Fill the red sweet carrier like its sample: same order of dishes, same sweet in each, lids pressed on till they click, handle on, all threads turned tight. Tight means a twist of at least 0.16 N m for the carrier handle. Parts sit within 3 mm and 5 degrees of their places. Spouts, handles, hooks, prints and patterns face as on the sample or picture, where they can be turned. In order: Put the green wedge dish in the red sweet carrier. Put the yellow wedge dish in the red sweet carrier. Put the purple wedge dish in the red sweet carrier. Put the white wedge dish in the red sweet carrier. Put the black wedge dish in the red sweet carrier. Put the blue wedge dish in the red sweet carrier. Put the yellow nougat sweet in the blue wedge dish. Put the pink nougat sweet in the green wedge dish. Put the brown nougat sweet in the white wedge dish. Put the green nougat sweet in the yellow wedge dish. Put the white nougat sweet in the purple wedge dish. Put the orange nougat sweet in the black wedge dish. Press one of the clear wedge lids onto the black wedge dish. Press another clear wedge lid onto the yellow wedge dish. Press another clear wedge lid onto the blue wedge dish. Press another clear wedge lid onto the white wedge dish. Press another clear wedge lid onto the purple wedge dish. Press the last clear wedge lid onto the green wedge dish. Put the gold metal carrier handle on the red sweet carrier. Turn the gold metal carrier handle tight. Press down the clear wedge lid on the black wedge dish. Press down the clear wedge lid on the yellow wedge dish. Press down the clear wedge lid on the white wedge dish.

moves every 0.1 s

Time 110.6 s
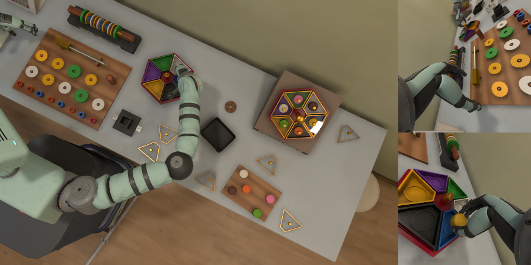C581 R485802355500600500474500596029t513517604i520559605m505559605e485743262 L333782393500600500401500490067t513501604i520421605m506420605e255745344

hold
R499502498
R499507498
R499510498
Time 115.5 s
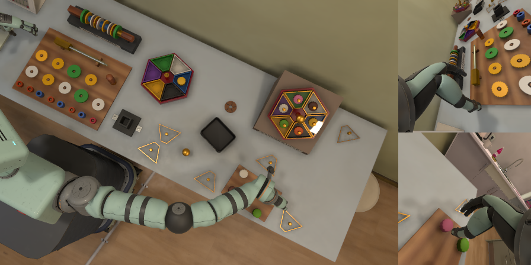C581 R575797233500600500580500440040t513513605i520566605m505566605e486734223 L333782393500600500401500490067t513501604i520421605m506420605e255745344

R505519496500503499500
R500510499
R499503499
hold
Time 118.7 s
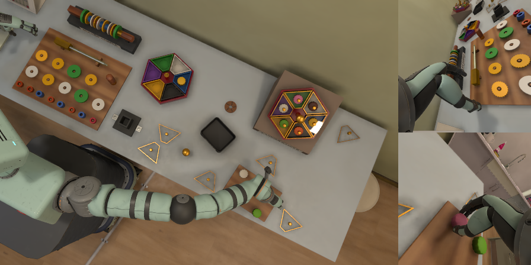C581 R575812234500600500579500439030t513518605i520560606m505562605e488742228 L333782393500600500401500490067t513501604i520421605m506420605e255745344

hold
Rt500505499
R500498499
R500492499
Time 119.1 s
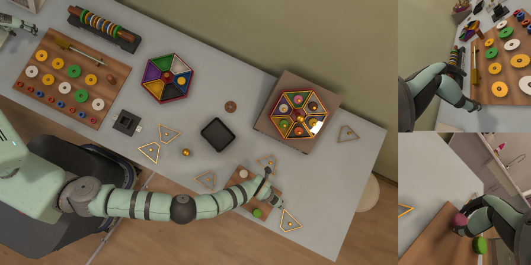C581 R575812234499600500579500439030t513518604i520560605m505561605e488742228 L333782393500600500401500490067t513501604i520421605m506420605e255745344

R500483499
R499469499500499500500
R496458503500497500500
R486460516500491500500
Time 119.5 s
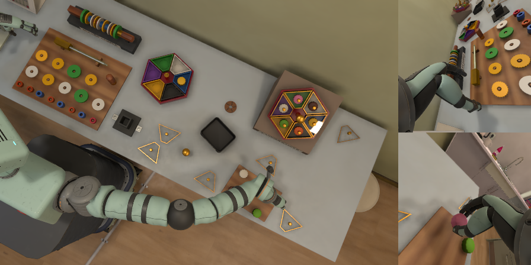C581 R574799235500600500581500441030t513518604i520560605m505561605e487735224 L333782393500600500401500490067t513501604i520421605m506420605e255745344

R475469529500484500500t500506499
R467482539500479500500t500507499m500497500
R464495545500477501500i500497500
R463500547501476501500
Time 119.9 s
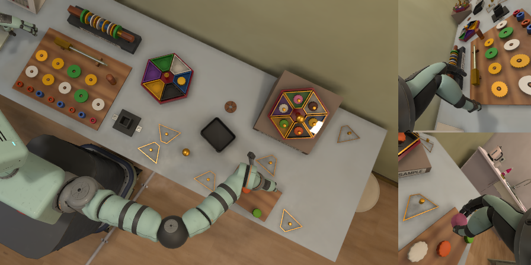C581 R561790251501600499594499467030t513519604i520560605m506562606e482727213 L333782393500600500401500490067t513501604i520421605m506420605e255745344

R463501547501476501500t501507499m500496499
R462501546501476501500i499496499
R461500546501475501500
R461500547500475501500
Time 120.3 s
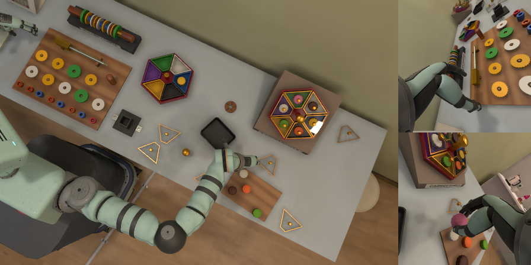C581 R545790272501600499600499503029t513519605i520560605m506561605e481726211 L333782393500600500401500490067t513501604i520421605m506420605e255745344

R462501547500475501500
R463501547501475501500
R462501546501475501500
R462501546501475501500
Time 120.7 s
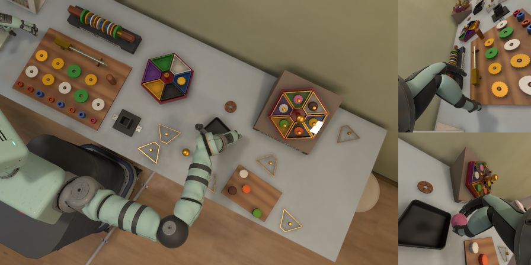C581 R528791293501600499592499540029t513519605i520560605m506561605e483727215 L333782393500600500401500490067t513501604i520421605m506420605e255745344

R462500546500476501500e507502526
R462500547500476501500
R462499547501475501500
R462500546501475501500
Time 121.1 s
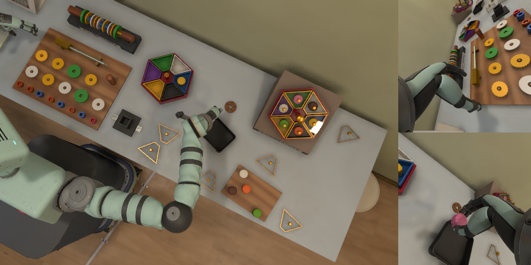C581 R512791315501600500571500570029t513519605i520560605m506561605e485728226 L333782393500600500401500490067t513501604i520421605m506420605e255745344

R462500545500476501500
R462499546500476501500
R463499546501476501500
R463499545501476501500
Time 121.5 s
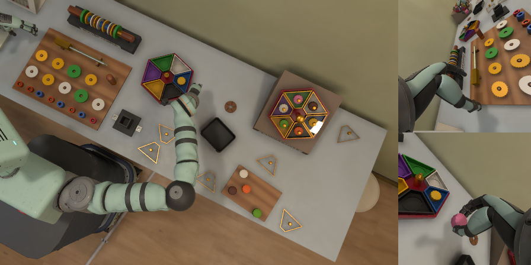C581 R495791336500600499541500591029t513519605i520560605m506561605e487730241 L333782393500600500401500490067t513501604i520421605m506420605e255745344

R463499545501475500500e496508546
R463499546501475500500e492507549
R463499546501476501500
R462500545501476501500
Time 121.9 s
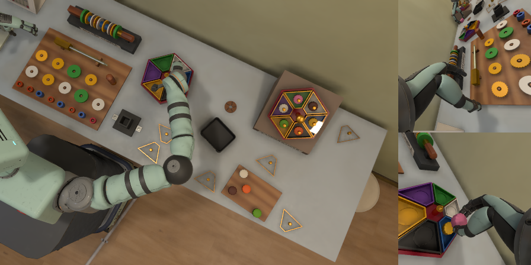C581 R479791357500600500504500600029t513519605i520560605m506561605e484733261 L333782393500600500401500490067t513501604i520421605m506420605e255745344

R464503543501477500500
R471514535501481500500
R479525524501487500500
R489525512501493500500
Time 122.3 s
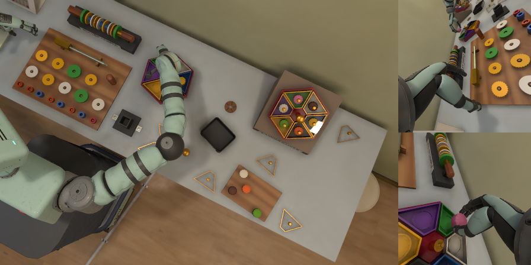C581 R466797373500600500475500597029t513519605i520560605m506561605e478742278 L333782393500600500401500490067t513501604i520421605m506420605e255745344

R497519503
R501510498t500506499i500497500
Rt500505499i500498500
R500499498
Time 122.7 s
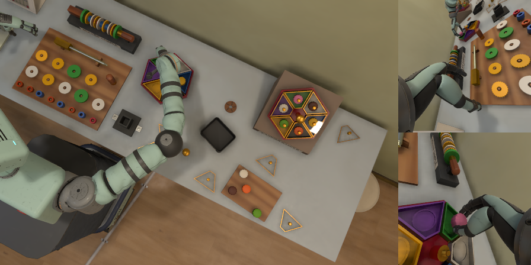C581 R465802374500600500473500596030t513518605i520560606m506561605e477746279 L333782393500600500401500490067t513501604i520421605m506420605e255745344

Rm499497499
hold
hold
hold
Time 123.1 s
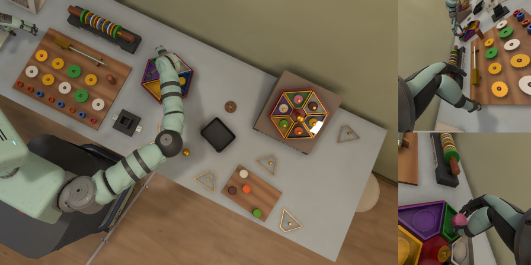C581 R465803375500600500473500596030t513518605i520560606m505561605e477746279 L333782393500600500401500490067t513501604i520421605m506420605e255745344

hold
R500497497
hold
hold
Rt499506499
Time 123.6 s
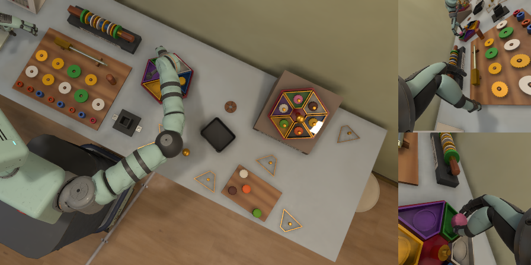C581 R465802374500600500473500596030t513518605i520560606m505561605e477746279 L333782393500600500401500490067t513501604i520421605m506420605e255745344

Ri500497499
hold
R500502499t500506499
R500507499
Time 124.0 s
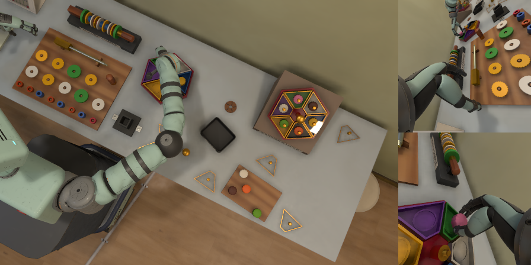C581 R465803374500600500473500596030t512518604i521559605m505561605e477746279 L333782393500600500401500490067t513501604i520421605m506420605e255745344

R500509499
R500509499
R500509498500501500500m501496499
R500507498t501507499
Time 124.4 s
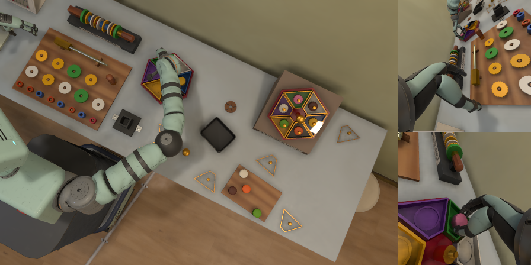C581 R465808374500600500474500596030t512518604i521559605m505561605e477749280 L333782393500600500401500490067t513501604i520421605m506420605e255745344

R500503498
hold
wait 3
R500498499t500506499m500498499
Rt500502500i500499500m500499500
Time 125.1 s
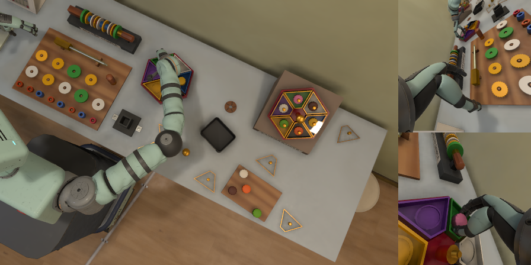C581 R465809374500600500474500597029t513518605i521559605m506561605e477749280 L333782393500600500401500490067t513501604i520421605m506420605e255745344

Rt500499500i500501500m500501500
Rt500499500i500502500
Rt500498500i500502500m500503500
Ri500503500m500503500
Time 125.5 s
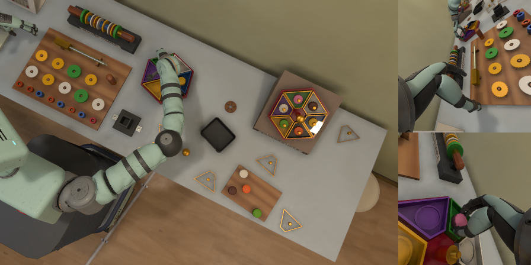C581 R465808375500600500474500597032t513516605i521561605m506561605e477749280 L333782393500600500401500490067t513501604i520421605m506420605e255745344

Rt500498500i500502500m500503500
R500499498m500503501
R500498498m500504501
R500492498t500497500
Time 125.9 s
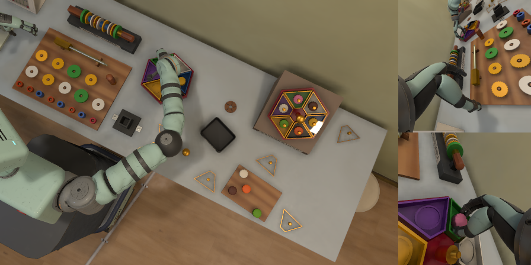C581 R465808374500600500474500597034t513517605i521563605m506563605e477749280 L333782393500600500401500490067t513501604i520421605m506420605e255745344

R500483498
R501469496m500501500e500483501
R504460490500503501500t500500499m500498500
R513465475499510501500t500501500
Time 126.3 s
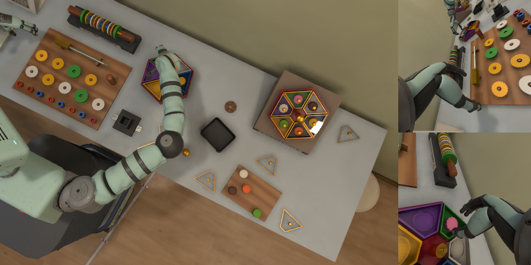C581 R466797373500600500476500597038t513514604i521563605m506565605e478742277 L333782393500600500401500490067t513501604i520421605m506420605e255745344

R522476460500517500500t500498500i499503500m500501500
R527488450500520500500t500498500
R529496447499522500500
R529499447499522500500
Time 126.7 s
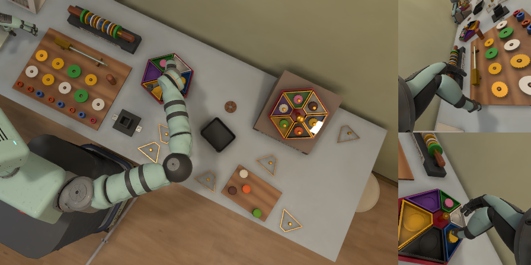C581 R476790353500600500505500600040t513513604i520565605m506566605e485732257 L333782393500600500401500490067t513501604i520421605m506420605e255745344

R529500447500522501500
R529500447500522501500
R530500446499523500500
R530499446499523500500
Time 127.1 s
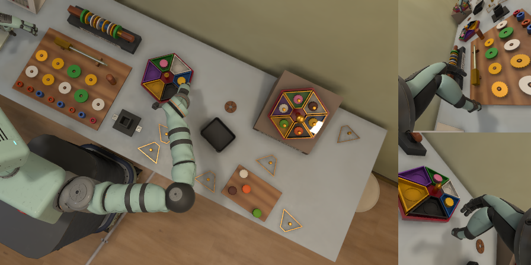C581 R489790330500600501538499593041t512512604i520566605m506566605e487729235 L333782393500600500401500490067t513501604i520421605m506420605e255745344

R529499447499522500500
R530500447499522500500
R530500446499523500500
R530500446499523500500
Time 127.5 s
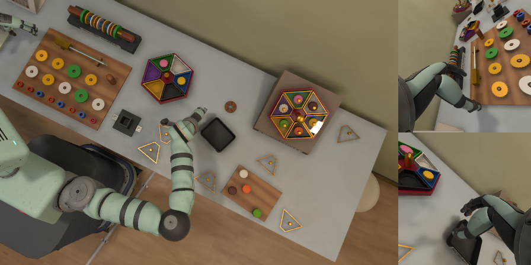C581 R501790307500600501567500575041t512512604i520566605m506566605e483727216 L333782393500600500401500490067t513501604i520421605m506420605e255745344

R530500447499522500500
R529500447499522500500
R529500447500522500500
R530499447500522500500e488500479
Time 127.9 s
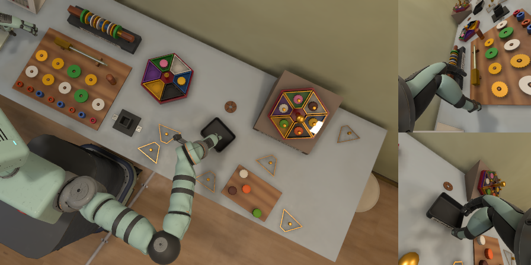C581 R513791284500600501588500548041t512512604i520566605m506566605e476724202 L333782393500600500401500490067t513501604i520421605m506420605e255745344

R530499447499522500500
R529500448499522500500
R529500448499522500500
R529500448500522500500
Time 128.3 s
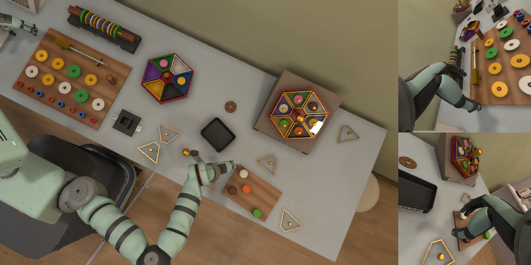C581 R526790261499600500599500516041t513512604i520566605m506566605e469723193 L333782393500600500401500490067t513501604i520421605m506420605e255745345

R528503449500522500500e495501493
R523513458499518500500
R517523469499513499500
R510524483499507499500
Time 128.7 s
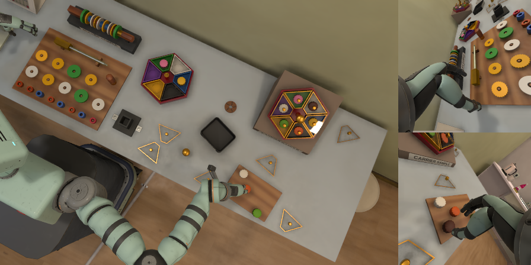C581 R536796243500600500599500489041t513512604i520566605m506566605e468723191 L333782393500600500401500490067t513501604i520421605m506420605e255745345

R504518494
R501510498
hold
hold
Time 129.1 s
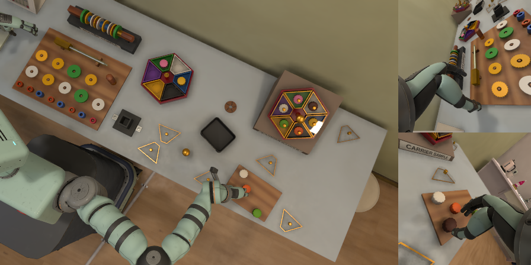C581 R537801242500600500599500487041t513512604i520566605m506566605e470724193 L333782393500600500401500490067t513501604i520421605m506420605e255745344

R500499499
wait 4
R500500499
hold
hold
R501500499
hold
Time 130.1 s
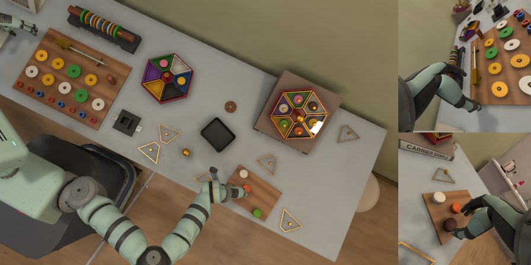C581 R537802242500600500599500487041t513512604i520566605m506566605e470724193 L333782393500600500401500490067t513501604i520421605m506420605e255745345

R500500499
R500504499
R501510499
R501516499501501500500
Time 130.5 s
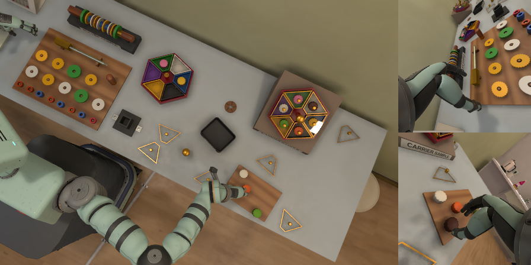C581 R537804242500600500599500487041t513512604i520566605m506566605e471724195 L333782393500600500401500490067t513501604i520421605m506420605e255745345

R501519498
R500517498
R500512499
R500506499
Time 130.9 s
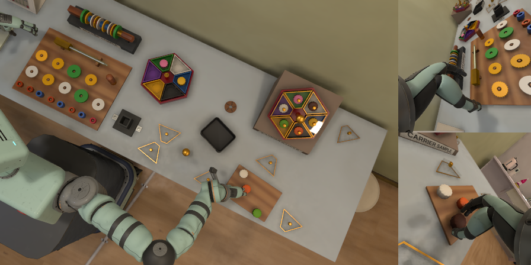C581 R537811242500600500599500487041t513512604i520566605m506566605e473725198 L333782393500600500401500490067t513501604i520421605m506420605e255745345

hold
hold
Rt500503500i500498500m500497500
Rt500506500i500495500m500495500
Rt500505500m500495500
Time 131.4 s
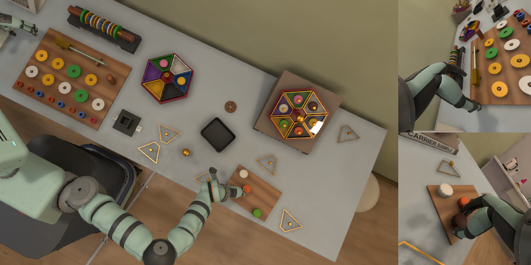C581 R537812242500600500599500487037t513515604i520564605m506564605e473725198 L333782393500600500401500490067t513501604i520421605m506420605e255745344

Rt500504500i500496500m500495500
Rt500504500i500496500m500494500
Rt500499500i500496500m500500499
Rt500501500i500501500m500498499
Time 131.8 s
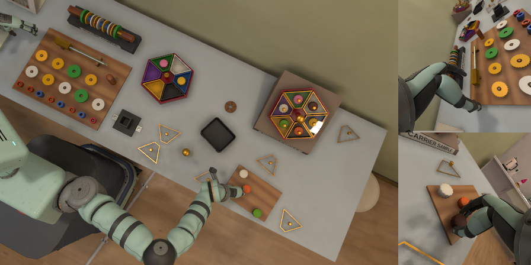C581 R537812242500600500599500487032t513516605i520559605m506561605e473725198 L333782393500600500401500490067t513501604i520421605m506420605e255745345

Rt500506499i500499500m500497499
Rt501508499
Rt501507499
Ri500497499m500496499
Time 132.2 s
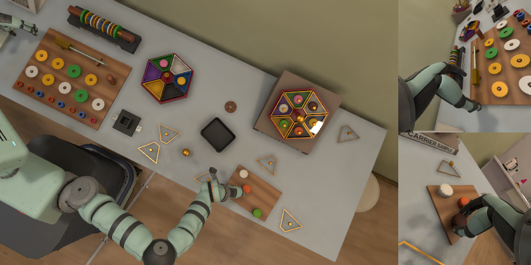C581 R537812242500600500599500487030t513518604i520560605m506560605e473725198 L333782393500600500401500490067t513501604i520421605m506420605e255745345

Rt500506499
hold
R501498499
R501491499
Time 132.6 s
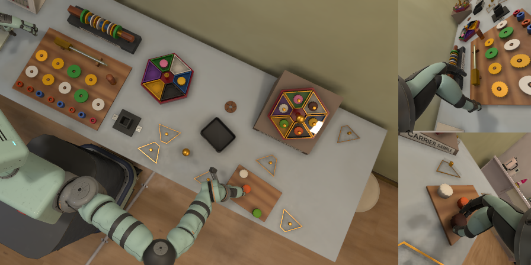C581 R537811242500600500599500486030t513517604i520559605m506560605e473725198 L333782393500600500401500490067t513501604i520421605m506420605e255745345

R500482499
R499468500e491499488
R498458504500498500500e489499486
R491461519500495501500t500507499m499495499
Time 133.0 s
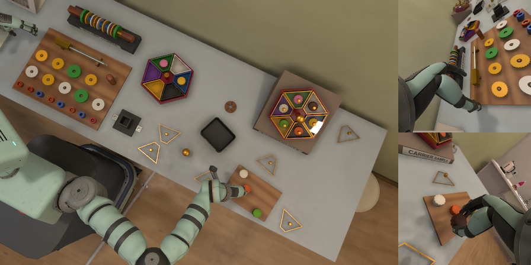C581 R536797244500600500599500489030t513517604i520559605m506560605e469724192 L333782393500600500401500490067t513501604i520421605m506420605e255745344

R484470536500492501500
R479483548500490500500
R476495553500489500500m500496499
R476500554500489500500
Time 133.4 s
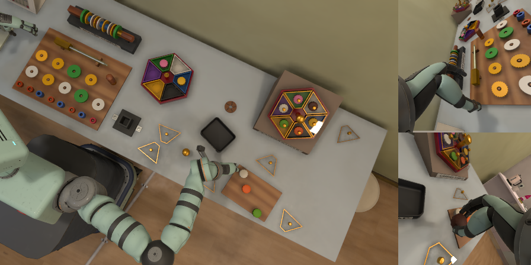C581 R526791266500600500600500504030t513517604i520559605m505560606e473724197 L333782393500600500401500490067t513501604i520421605m506420605e255745345

R476500554501488501500
R475499554501488501500
R475499554501489500500
R475500554501489500500
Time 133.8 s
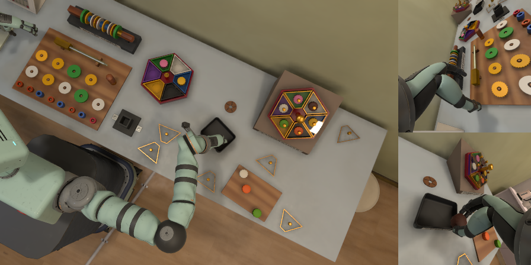C581 R515791291500600500598500521030t513517604i520559605m505560606e481726211 L333782393500600500401500490067t513501604i520421605m506420605e255745344

R475500554500488500500
R476499554500488500500e512504547
R476499554501488500500
R475498554501488500500
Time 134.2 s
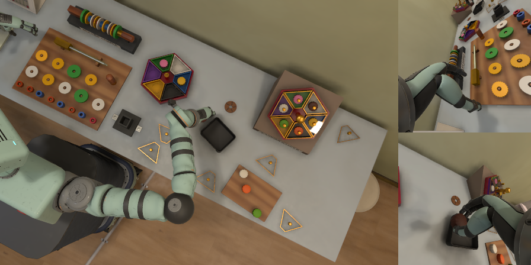C581 R505791316500600500592500539030t513517604i520559605m505560606e486728230 L333782393500600500401500490067t513501604i520421605m506420605e255745344

R475499553501489501500
R476499553501489500500
R475499554501488500500
R475499554501488500500e491507551
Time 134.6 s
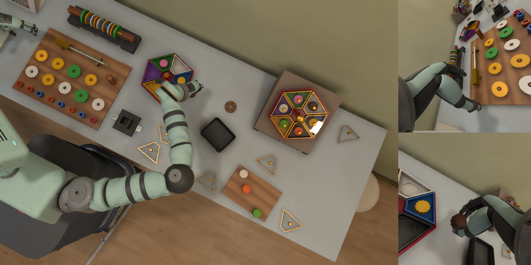C581 R494791341499600499584501554030t513517604i520559605m505560606e486731251 L333782393500600500401500490067t513501604i520421605m506420605e255745344

R476499554501489500500e487507551
R476499553501489500500e483509552
R477502551501489500500
R481513542501490500500
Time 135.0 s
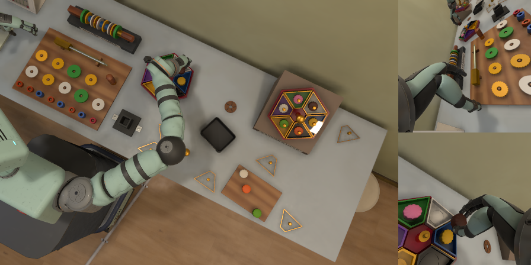C581 R483792364499600499574501568030t513517604i520559605m505560606e480734273 L333782393500600500401500490067t513501604i520421605m506420605e255745344

R487524530501493500500
R494525515
R499520503501499500500
R501510499
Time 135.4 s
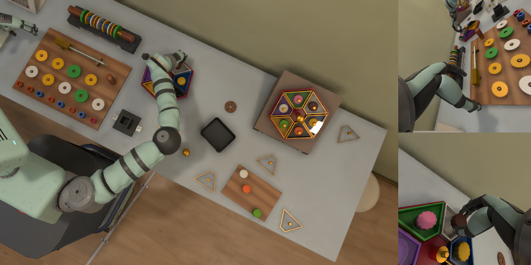C581 R480802371499600499570501571030t513517604i520559605m505560606e476741281 L333782393500600500401500490067t513501604i520421605m506420605e255745344

hold
hold
hold
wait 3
R500498497
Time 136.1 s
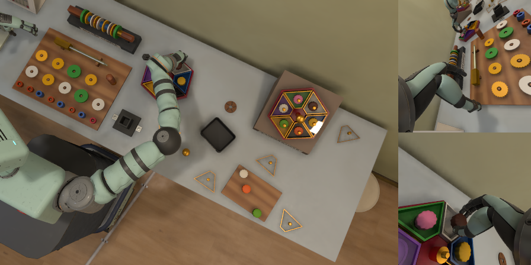C581 R481803371499600500570501571030t513517604i520559605m505560606e476742281 L333782393500600500401500490067t513501604i520421605m506420605e255745344

R500497497
hold
hold
hold
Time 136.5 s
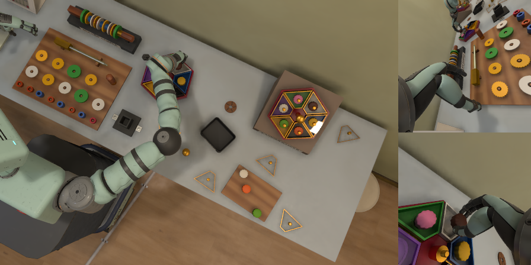C581 R481802371499600500570501571030t513517604i520559605m505560606e476741281 L333782393500600500401500490067t513501604i520421605m506420605e255745344

R500503499500500499500
R499507499
R499509499501500499500
R500510498
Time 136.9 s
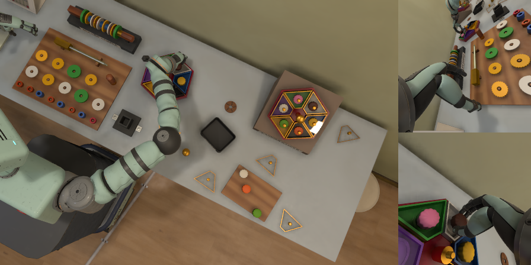C581 R480806371501600500570499571030t513517604i520559605m505560606e476743281 L333782393500600500401500490067t513501604i520421605m506420605e255745344

R501509498
R501507498
R500503499t499507499i499497500m501496499
hold
